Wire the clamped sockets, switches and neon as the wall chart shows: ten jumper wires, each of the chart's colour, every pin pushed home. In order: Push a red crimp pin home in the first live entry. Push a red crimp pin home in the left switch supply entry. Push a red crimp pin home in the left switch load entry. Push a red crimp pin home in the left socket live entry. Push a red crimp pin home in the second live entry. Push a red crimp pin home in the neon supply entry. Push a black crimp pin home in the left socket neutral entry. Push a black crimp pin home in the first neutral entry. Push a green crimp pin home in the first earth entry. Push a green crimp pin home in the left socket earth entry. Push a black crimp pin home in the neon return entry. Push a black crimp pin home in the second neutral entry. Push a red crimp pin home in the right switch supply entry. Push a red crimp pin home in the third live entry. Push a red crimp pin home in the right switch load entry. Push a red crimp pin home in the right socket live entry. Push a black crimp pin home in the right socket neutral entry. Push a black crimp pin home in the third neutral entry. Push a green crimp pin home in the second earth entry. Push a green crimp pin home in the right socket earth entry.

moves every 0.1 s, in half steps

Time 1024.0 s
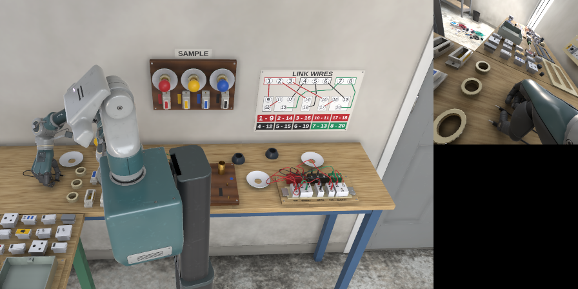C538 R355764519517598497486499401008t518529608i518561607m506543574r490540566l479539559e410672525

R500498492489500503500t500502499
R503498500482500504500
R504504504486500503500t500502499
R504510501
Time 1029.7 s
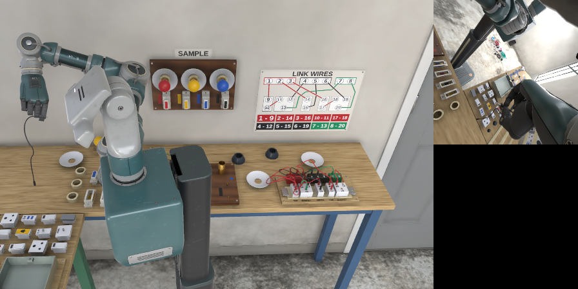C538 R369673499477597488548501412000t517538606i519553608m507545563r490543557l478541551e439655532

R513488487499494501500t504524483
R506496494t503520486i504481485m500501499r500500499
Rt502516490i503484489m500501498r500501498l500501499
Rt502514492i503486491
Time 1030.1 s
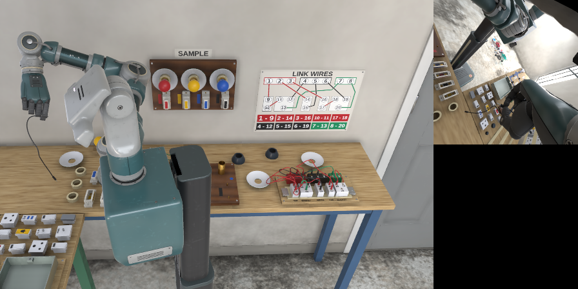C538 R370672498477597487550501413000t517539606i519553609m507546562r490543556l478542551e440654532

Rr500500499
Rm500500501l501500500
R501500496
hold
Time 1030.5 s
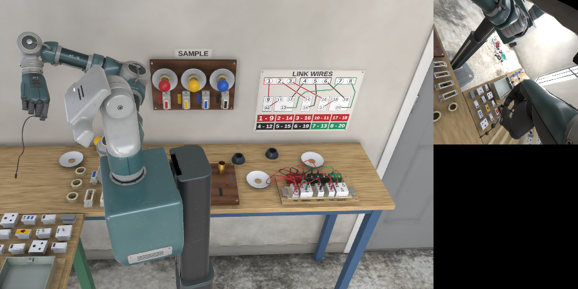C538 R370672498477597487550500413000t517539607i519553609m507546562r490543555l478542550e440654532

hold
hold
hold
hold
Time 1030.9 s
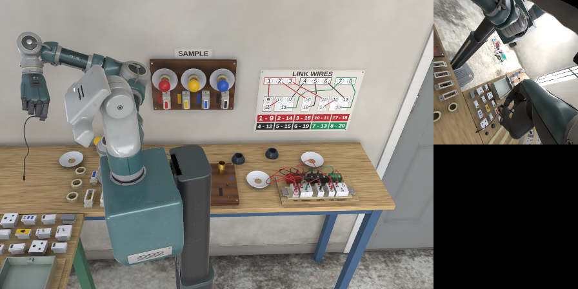C538 R370672498477597487550500413000t517539607i519553609m507546563r490543555l478542550e440654532

hold
B498500498
B492501492
B483503482
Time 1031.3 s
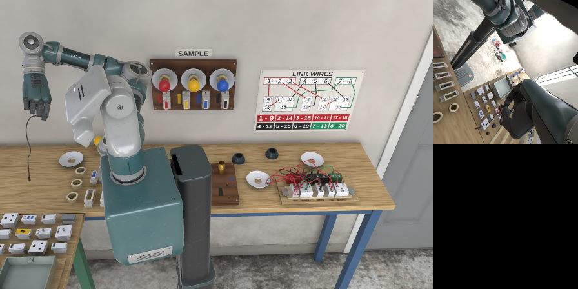C538 R372673500477597488549500413000t517539607i519553609m507546563r490543555l478542550e442654532

B473506471
B463508461
B455510453
R503498497 B449511446
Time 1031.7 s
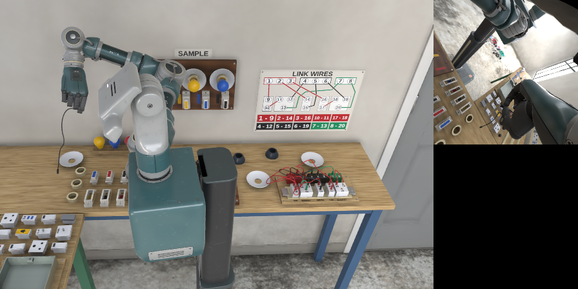C538 R401672512476597491538500407000t517539607i519553609m507546563r490543555l478542550e470654535

B445513441
B442514438
B441515436
B441515435
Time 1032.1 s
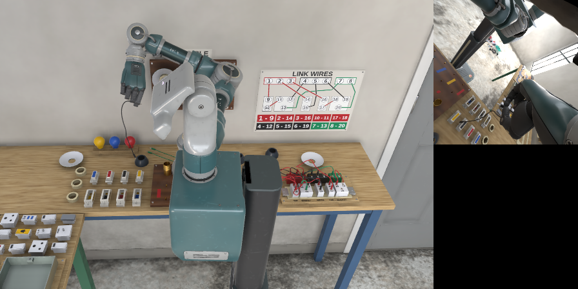C538 R446672523474597495520500402000t517539607i519553609m507546563r490543555l478542550e516654533

B441514436
B444513440
B448512445
B455511451
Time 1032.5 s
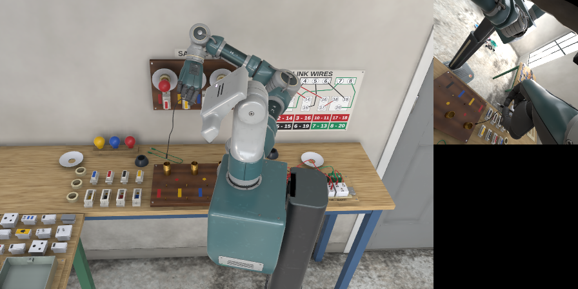C538 R490672525474596500503500400000t517539607i519553609m507546563r490543555l478542550e562654523

B462509458
B470507467
B478504477
B488502487
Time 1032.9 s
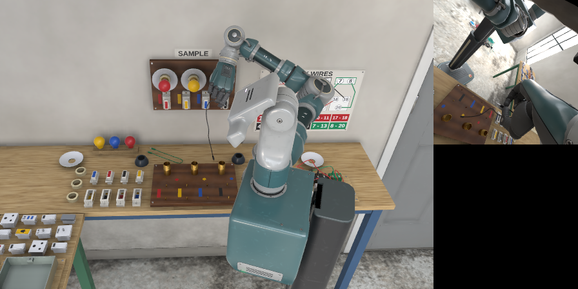C538 R511672524474596502494501400000t517539607i519553609m507546563r490543555l478542550e587655514

B495499493
B493493490
B485486478
B474478464
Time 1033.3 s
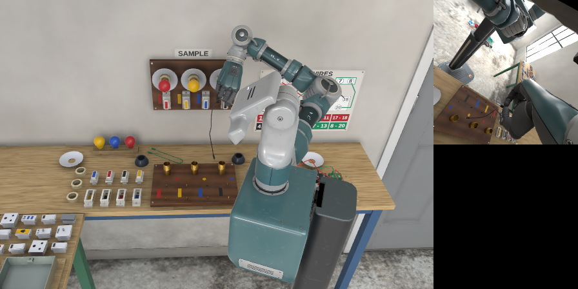C538 R520673528475597503490500401000t517539607i519553609m507546563r490543555l478542550e595655514

B465472451
B457466442
B452462435
B449460431
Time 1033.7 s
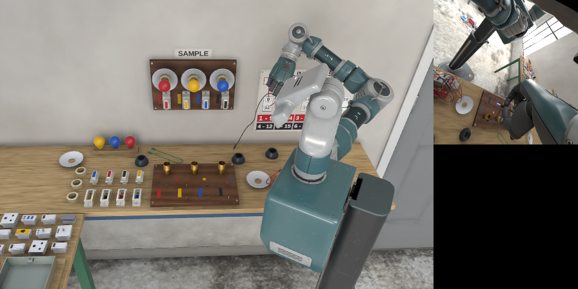C538 R568672538475597508472500404000t517539607i519553609m507546563r490543555l478542550e634654511

B447459428
B447459427
B449460429
B452463434
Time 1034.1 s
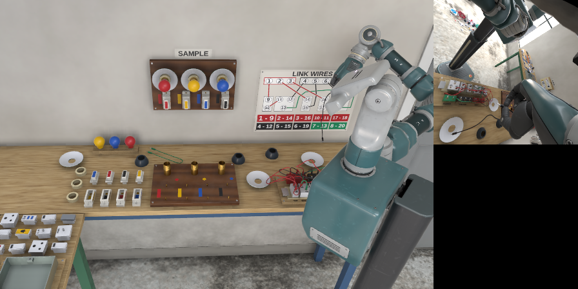C538 R624672539477597513453500412000t517539607i519553609m507546563r490543555l478542550e683654499

B457467441
B464471450
B472477460
B481484473
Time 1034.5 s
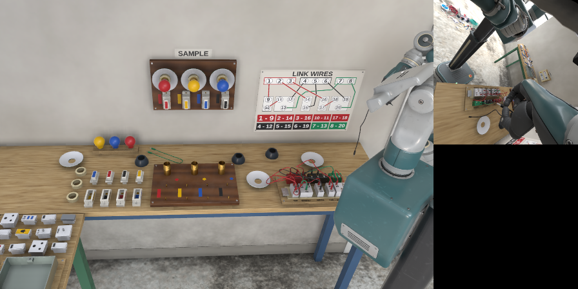C538 R661672532479596516441500419000t517539607i519553609m507546563r490543555l478542550e716654484

B490491486
hold
hold
hold
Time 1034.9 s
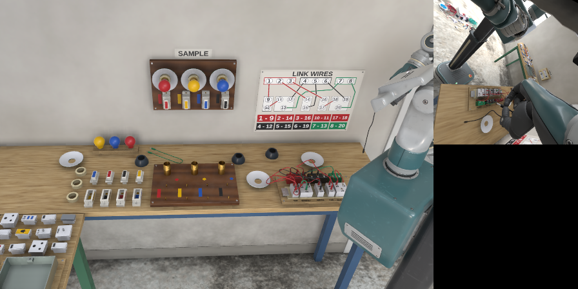C538 R663672532479597516440500420000t517539607i519553609m507546563r490543555l478542550e721655481

hold
hold
hold
hold
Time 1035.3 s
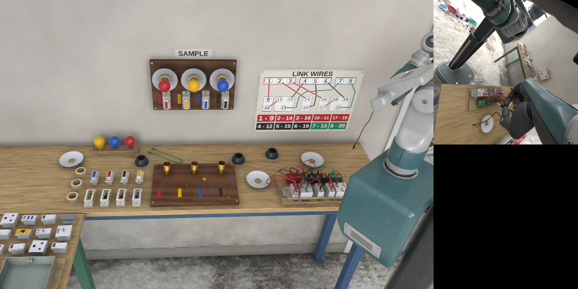C538 R664672532479597516440500420000t517539607i519553609m507546563r490543555l478542550e721654481

hold
hold
hold
hold
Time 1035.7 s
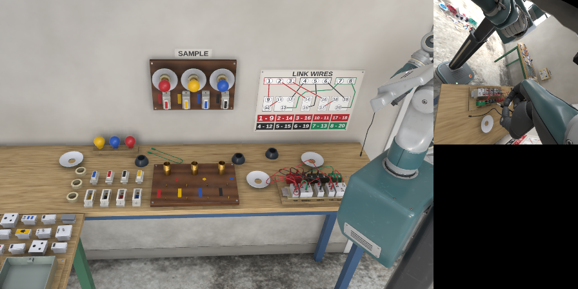C538 R664672532479597516440500420000t517539607i519553609m507546563r490543555l478542550e722654481

hold
hold
hold
hold
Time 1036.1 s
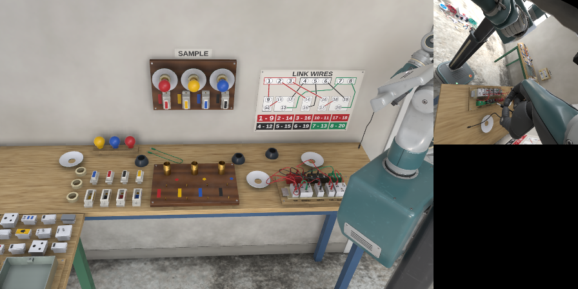C538 R664672532479597516440500420000t517539607i519553609m507546563r490543555l478542550e722654481

hold
hold
hold
hold
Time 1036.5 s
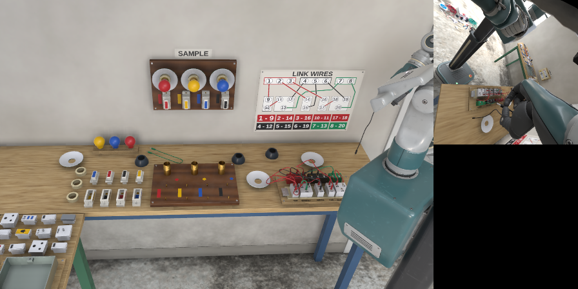C538 R664672532479597516440500420000t517539607i519553609m507546563r490543555l478542550e722654481

hold
hold
hold
hold
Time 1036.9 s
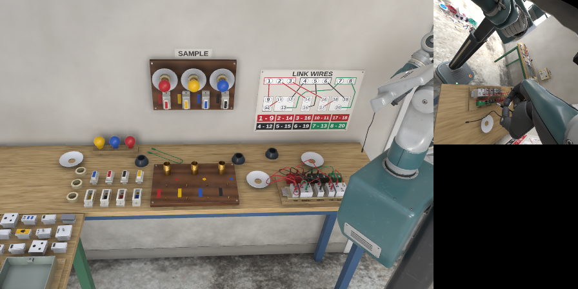C538 R664672532479597516440500420000t517539607i519553609m507546563r490543555l478542550e722654481

hold
hold
hold
hold
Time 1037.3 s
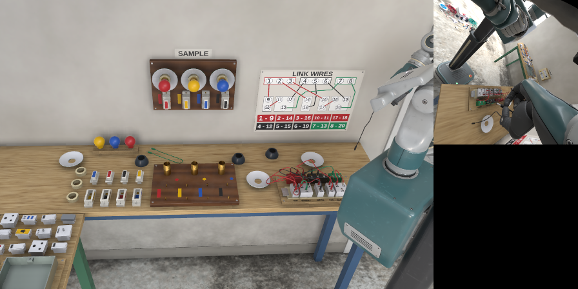C538 R664672532479597516440500420000t517539607i519553609m507546563r490543555l478542550e722654481

hold
hold
hold
hold
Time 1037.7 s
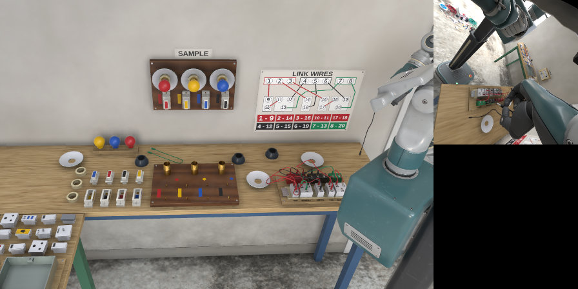C538 R664672532479597516440500420000t517539607i519553609m507546563r490543555l478542550e722654481

hold
hold
hold
hold
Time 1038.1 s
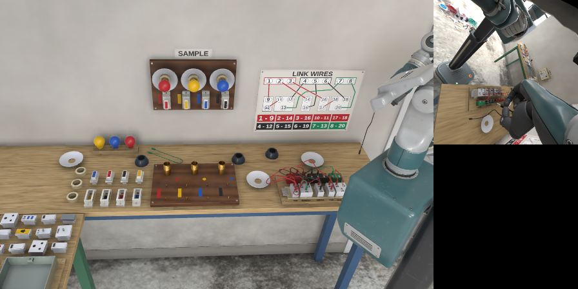C538 R664672532479597516440500420000t517539607i519553609m507546563r490543555l478542550e722654481

hold
hold
hold
hold
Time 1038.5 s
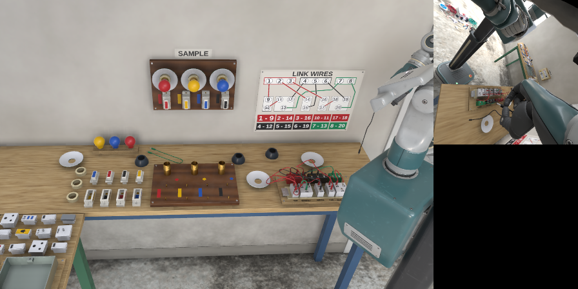C538 R664672532479597516440500420000t517539607i519553609m507546563r490543555l478542550e722654481

hold
hold
hold
hold
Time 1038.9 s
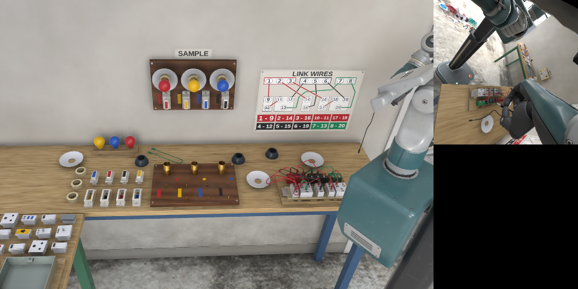C538 R664672532479597516440500420000t517539607i519553609m507546563r490543555l478542550e722654481

hold
hold
hold
hold
R510514499
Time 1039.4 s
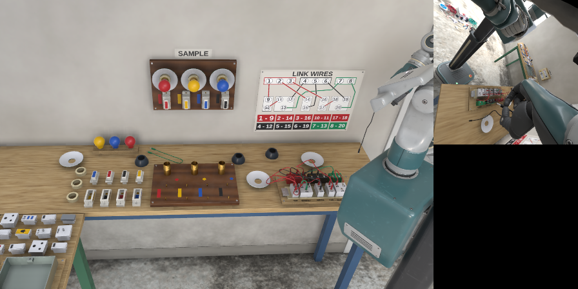C538 R664672532479597516440500420000t517539607i519553609m507546563r490543555l478542550e722654481

R521532501501500501500
R534548503503498503500
R537562503503498506500
R533576501506496508500
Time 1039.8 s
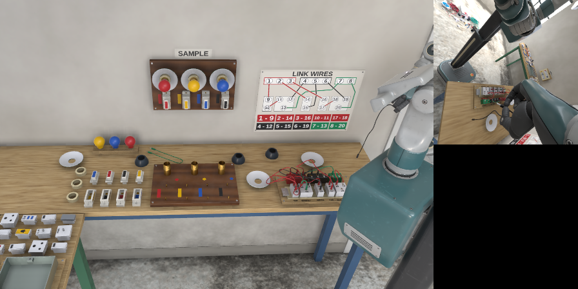C538 R670682533477596517440500420000t517539607i519553609m507546563r490543555l478542550e724653475

R523588500509496511500
R497590492511496514500t503517489i504483487e511508469
R473586479513494515500t503519487i504481485e510514473
R456574462513494518500t504522485i505479483
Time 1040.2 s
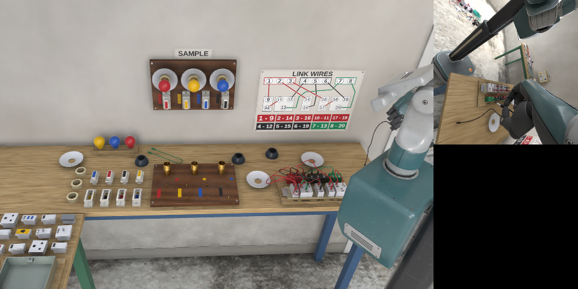C538 R670701532467592523443500418000t517539607i519553609m507546563r490543555l478542550e727654468

R449564449514494520500t505524482i506477480
R444556440514494520500t505526480i506475478
R443552435513494521500t505527478i507474476
R436550442513494521500e508520466
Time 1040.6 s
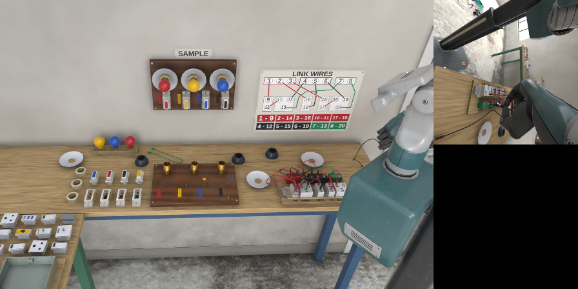C538 R658713520453583530447500415000t517539607i519553609m507546563r490543555l478542550e729656459

R430550454514494523500e503528486
R423552469513494521500e500528508
R421554481513494521500
R424562489511494523500
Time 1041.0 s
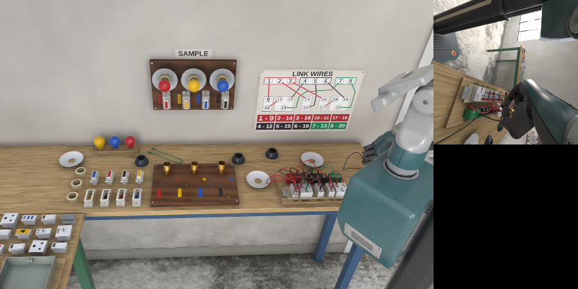C538 R645722514441573534450500414000t517539607i519553609m507546563r490543555l478542550e729661459

R435570495511494523500
R450570499511496520500
R467564502510496515500
R480548500506496511500
